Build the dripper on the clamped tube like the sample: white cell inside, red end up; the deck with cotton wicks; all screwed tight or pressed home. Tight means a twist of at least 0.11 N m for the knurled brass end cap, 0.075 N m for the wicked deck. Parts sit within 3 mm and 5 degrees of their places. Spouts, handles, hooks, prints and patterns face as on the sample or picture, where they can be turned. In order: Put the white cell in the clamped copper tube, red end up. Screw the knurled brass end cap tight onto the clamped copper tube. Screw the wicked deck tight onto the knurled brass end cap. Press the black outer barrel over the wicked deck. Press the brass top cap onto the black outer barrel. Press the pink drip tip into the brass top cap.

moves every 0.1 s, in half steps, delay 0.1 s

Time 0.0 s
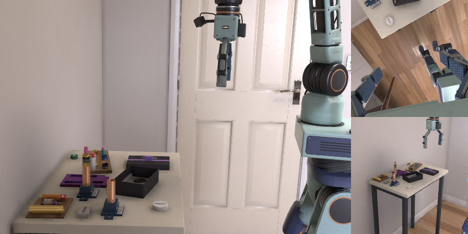C512 R532532541500600500521499598138e606443584

hold
B504498500
B514492500
B527485500
B539478500
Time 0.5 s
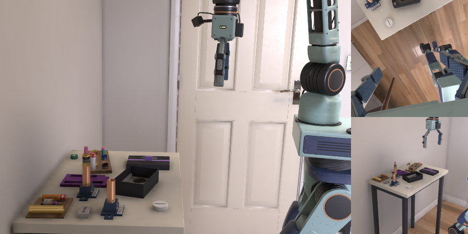C512 R527532545500600501521499598138e601443588

B547474500
B550472501
B548473501
B542477500
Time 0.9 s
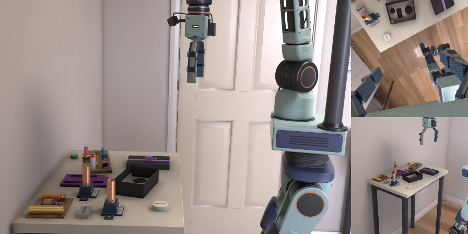C512 R511532559500600500520499598138e588443600

B532482500
B519489500
hold
hold
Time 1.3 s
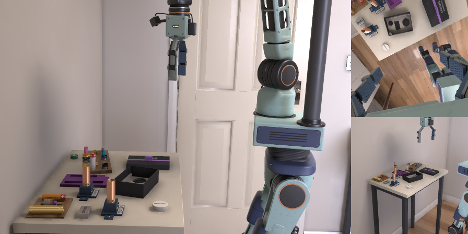C512 R500532569501600500520500598138e575443611

hold
hold
hold
hold
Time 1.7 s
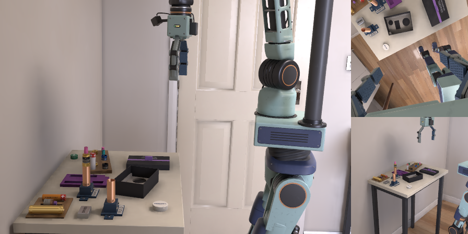C512 R501532568500600500520500598138e575443610

R482508507500496500460
R459518518499490501460
R436528530499486501460
R424534534500484500460
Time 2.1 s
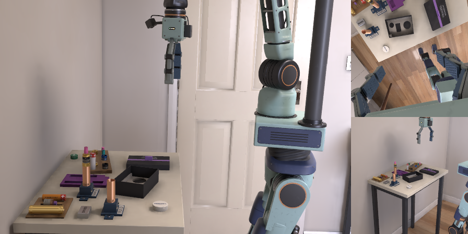C512 R495535571500600500515500599122e572443609

R418538537500480500460
R414542538501480501471
R415546539500480503500
R418548537500480503500
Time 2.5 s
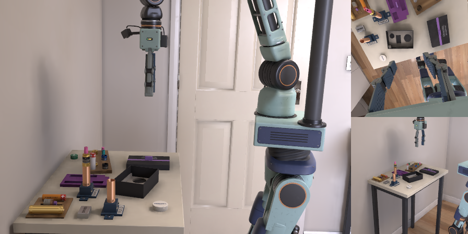C512 R474545580501600500499500600072e554449606

R421550537501480501500
R418552537501480501500
R419554535499480501500
R424556534499480501500
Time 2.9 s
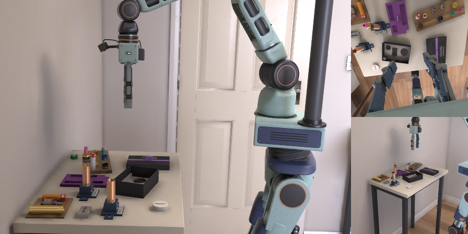C512 R457556588501600500483500599072e538458606

R425560535500480503500
R426562534500480503500
R429566531500480503500
R431570530500480503500
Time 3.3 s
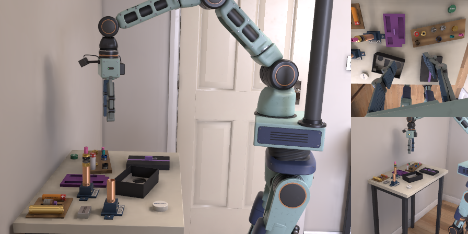C512 R441570595501600500468500595072e522472608

R441574525500482503500
R452574520500482503500
R470564513500486503500
R486550506501490501500
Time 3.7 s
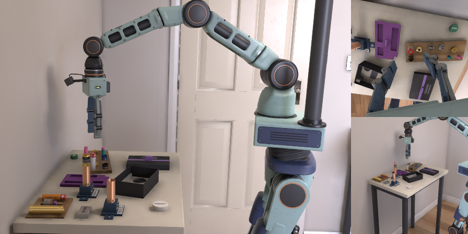C512 R430584600501600500457500590072e513483610

R496526501
R499508499
hold
hold
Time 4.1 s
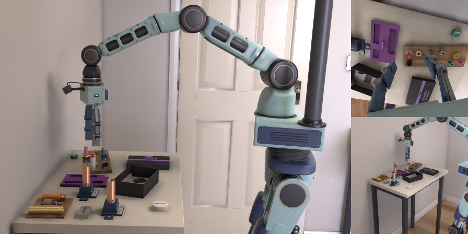C512 R429590600500600500454500589072e511488610

hold
R501518499500500500460
R501534499500500500460
R501542499500500500460
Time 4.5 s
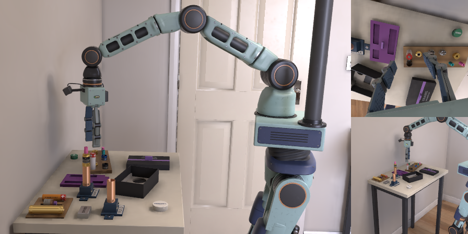C512 R430593600500600500454500589066e510489610

R500540500500500500462
R503530500
R500518500
R500510500
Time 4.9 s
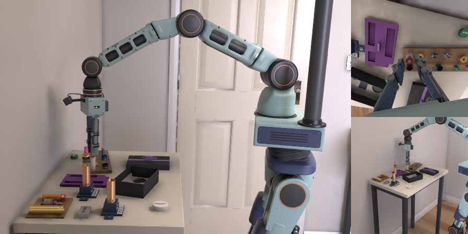C512 R430600600500600500454500589028e509492610

hold
hold
R500498500500500500472
hold
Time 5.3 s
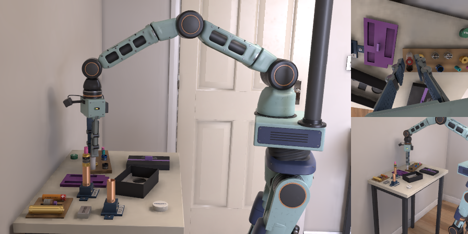C512 R430600600500600500454500589028e508492610

hold
hold
hold
hold
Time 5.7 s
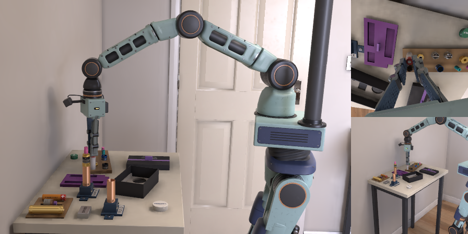C512 R430600600500600500454500589017e508492610

R500498500
R500480500
R501458499500502500500
R503436492500504500500
R507424479500504500500
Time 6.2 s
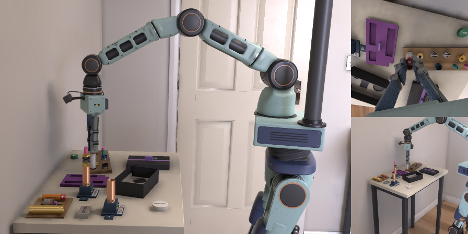C512 R430596600500600500455500589017e510490610

R517432452500506500500
R526452426499506499500
R530468411501506499500
R531480407501506499500
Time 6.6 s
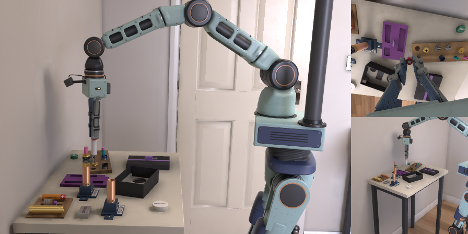C512 R434581587500600500459500591017e516481603

R534484404500506500500
R533484405499506499500
R533484402499506499500
R533486402499506499500
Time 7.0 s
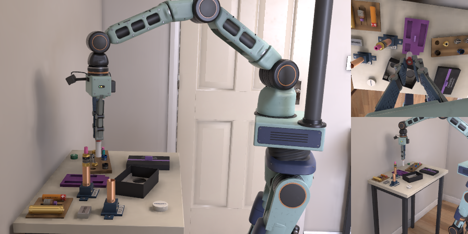C512 R440577569500600501463499593017e519479595

R533484402499506501500
R531486407500506500500
R534484404499506499500
R533486405499506499500
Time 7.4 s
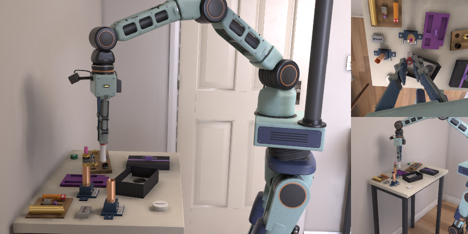C512 R448574545500600501468499595017e524481583

R531484407499506501500
R530490414499506501500
R524504431500504500500
R514514455499504499500
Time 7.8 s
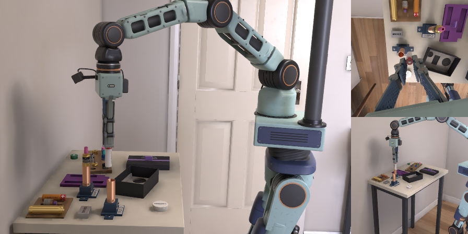C512 R454571527500600500472500596017e526484576

R506514480499502499500
hold
hold
hold
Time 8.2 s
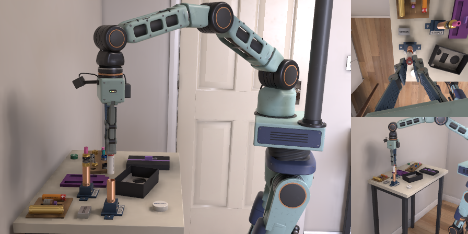C512 R456573521500600500473500596017e526487573

R501514501
R500528503
R500530503
R499526501
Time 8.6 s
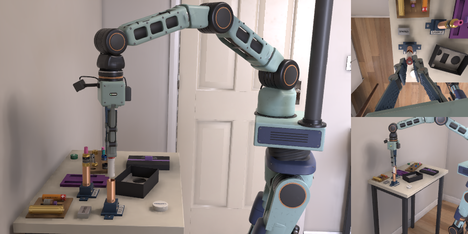C512 R457576522501600500473500596017e525487572

R500528500
R500538500
R500548500
R500550500
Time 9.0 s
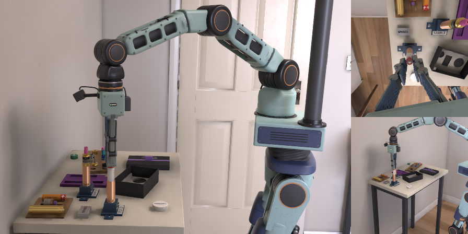C512 R456585522501600500473500596017e524490572

R500542500
R500528500
hold
R500502500
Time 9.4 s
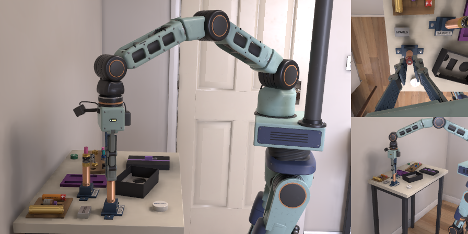C512 R457593522501600500473500596017e523493571

hold
hold
R500500500500500500515
hold
hold
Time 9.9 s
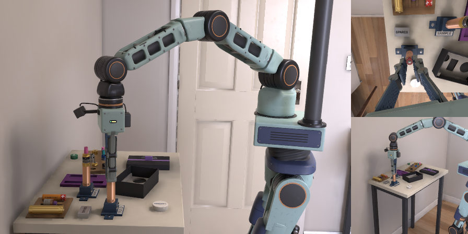C512 R456593522500600500473500596021e523493571

hold
hold
hold
R499490504500498500500
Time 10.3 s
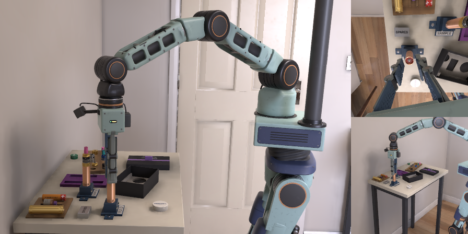C512 R456593522500600500473500596032e523493571

R499474513500492500500
R497472537501480501500
R496486569501468501500
R491498590500460500500
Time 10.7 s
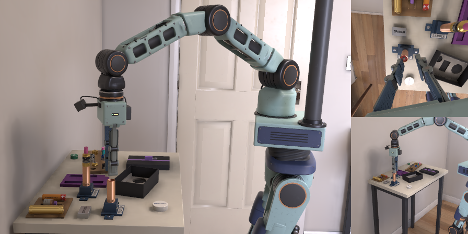C512 R456589527500600501463499593032e524489573

R489506599499456499500
R486510602501456499500
R483508599501456499500e491480551
R479508598500456500500
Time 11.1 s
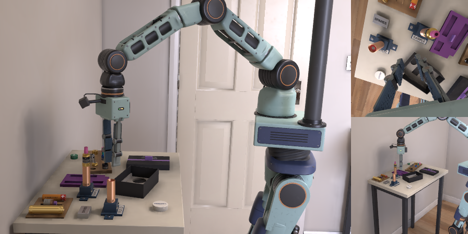C512 R453590552500600500431500573032e522479589

R477510599500456500500
R474510599500454500500
R472508599501454499500
R470508595501456501500
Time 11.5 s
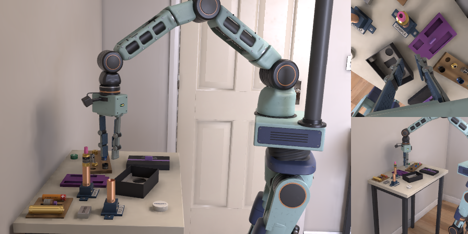C512 R447592574501600500411501545032e518478602

R469510596501456501500
R467510598500454500500
R466510596500456500500
R466510596501456501500
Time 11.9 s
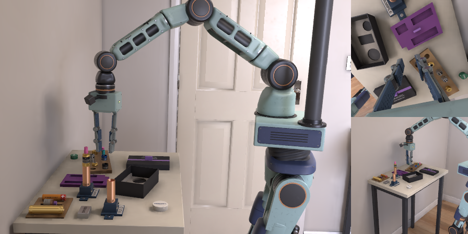C512 R440594595500600500401500513032e514481615

R467508595501456501500
R469510596501456499500
R467510595500456500500
R466510596500454500500
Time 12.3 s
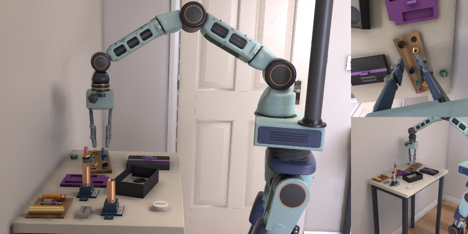C512 R434596614501600500401501483032e512486625

R467508595501456501500
R467512592501456501500
R469520590501456501500
R474530571500462500500
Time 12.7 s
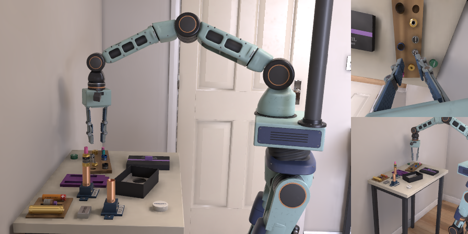C512 R426599637501600500415501447032e508498639

R484540541500474500500
R493536518501484501500
R499516504501492501500
hold
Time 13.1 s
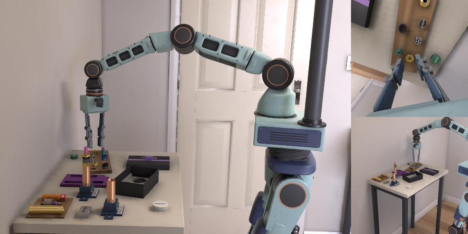C512 R424606643501600500423501436032e506505641

hold
hold
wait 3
R500500497
hold
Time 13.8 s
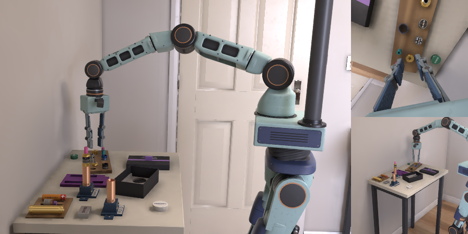C512 R424606643500600500423501436032e506505641

hold
hold
R499516501
R499528501
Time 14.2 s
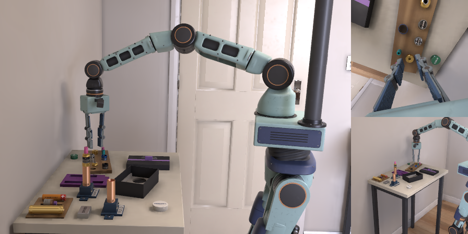C512 R424606642500600500423501436032e506505641

R500530500
R500520500
R500510500
hold
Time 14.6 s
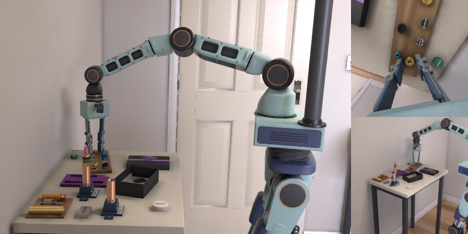C512 R424611642501600500423501436032e505508641

hold
R500498500500500500468
hold
R500500500
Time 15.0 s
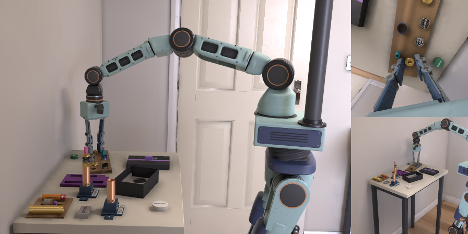C512 R424611642501600500423501436022e505508641

hold
hold
hold
R500488500500498500500
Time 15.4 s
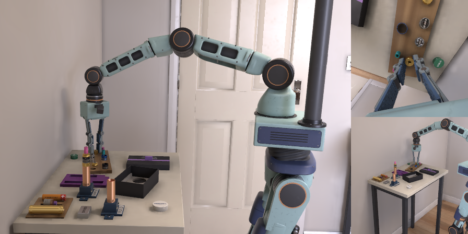C512 R424611642501600500423501436022e505508641

R500466500500494500500
R503444489500486500500
R509428469500478500500
R516432445500472500500
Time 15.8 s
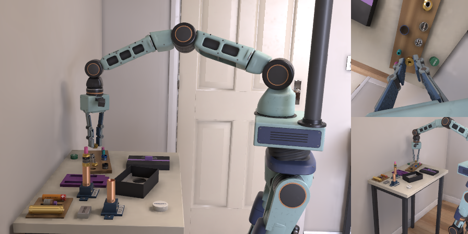C512 R424600639500600500430500429022e507500640

R523458418500470500500
R526480404500470500500
R528488398500470497500
R528490398499470499500
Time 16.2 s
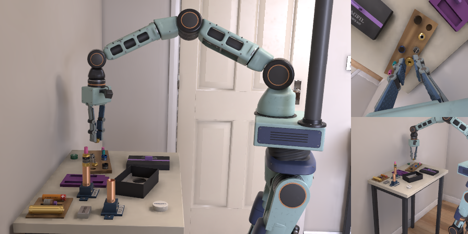C512 R429594622500600501446500416022e510492636

R527492400500468500500
R527490400500468500500
R530490397499470499500
R527490400499470499500
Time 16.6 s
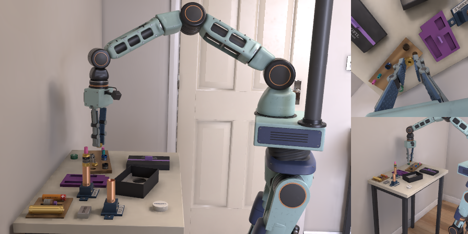C512 R435592600500600501468501405022e511487628

R527490400500470500500
R530492397500468500500
R528490398499470499500
R526490401499470499500
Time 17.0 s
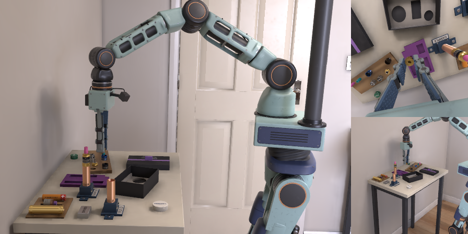C512 R442590577500600501491501400022e512485618

R526492401500470500500
R528492401500470500500
R528490398499470501500
R528490398499468501500
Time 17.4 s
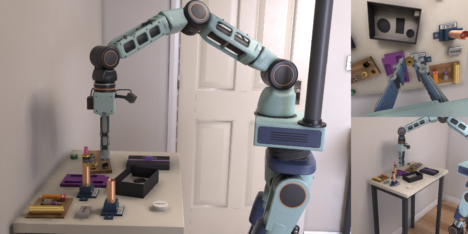C512 R448588555500600501514501401022e512486608

R527490400500470500500
R527492400499470499500
R527492400497470500500
R523502415499474501500
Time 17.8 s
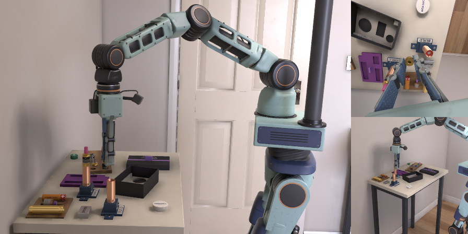C512 R454586533501600500537500407022e512491595

R516514442500480500500
R509518469500488500500
R503508489
hold
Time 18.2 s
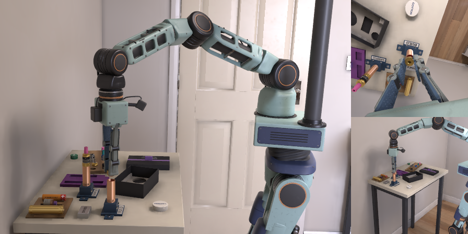C512 R457588522500600501549500413022e513497585

R500498500
hold
R500506500
R500516500
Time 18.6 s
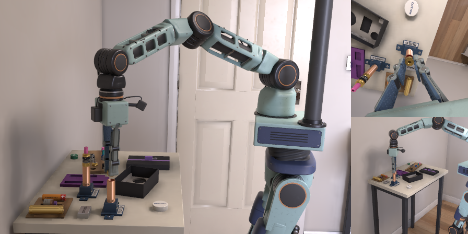C512 R457589522500600500548500412022e513497586

R500522500
R500518500
R500510500500504500500
R500504500500512500500
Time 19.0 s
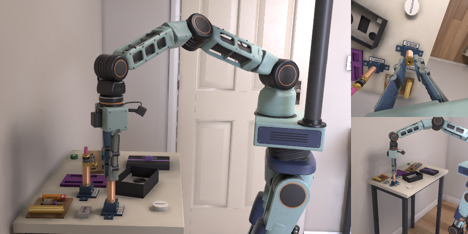C512 R457592522500600500547500412022e512498585

R500504500500536500500
R500504500500572500500
R500504500500596500500
R500504500500604500500
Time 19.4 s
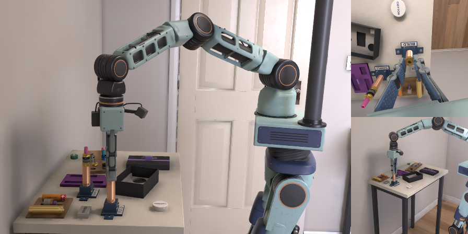C512 R457592522500600500503500400022e514497583

R500504500500606500500
R500504500500606500500
R500504500500606500500
R500504500500606500500
